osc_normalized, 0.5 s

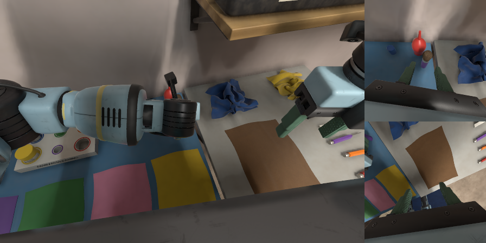R 314 -250 232, 2 0 -100, -15 -99 0, 70. L 534 -44 66, 70 -7 -71, -12 -99 -2, 49. Base. Head -8 56. Camera 198 -10 478, 55 -8 -83, -14 -99 0

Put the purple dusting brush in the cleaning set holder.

[0.000, 0.000, 0.000, 0.000, 0.000, 0.000, -0.28, 0.029, 0.000, -0.040, 0.000, 0.000, 0.000, 0.11, 0.000, 0.000, 0.000, 0.000, 0.000]
